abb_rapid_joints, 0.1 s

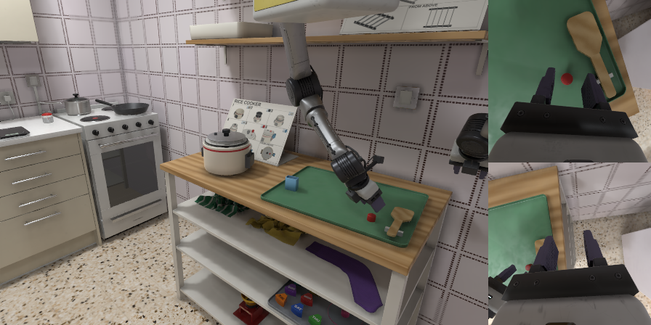R joints 41 42 -98 100 -11 -39 -99, 437 -147 1069, 62 34 -71, 48 -88 -1, 45. L joints 21 12 -104 75 -24 -67 -69, 273 11 922, 64 -4 -76, -6 -100 0, 47. Torso joints 738. Base. Camera -420 -624 1372, 35 87 -35, 93 -37 0
T_ROB_R: MoveAbsJ [41.0,42.2,-97.5,100.2,-10.8,-38.9,-98.8], vmax, fine, tool0;
T_ROB_R: g_MoveTo 45.2;
T_ROB_L: MoveAbsJ [20.8,12.3,-103.5,74.7,-24.1,-67.0,-69.3], vmax, fine, tool0;
T_ROB_L: g_MoveTo 46.9;
Set_torso [737.5];
Set_base [0.0,0.0,0.0];

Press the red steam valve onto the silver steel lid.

T_ROB_L: MoveAbsJ [20.8,10.8,-103.3,70.4,-24.3,-64.2,-68.3], vmax, fine, tool0;
Set_base [-0.1,0.0,0.0];
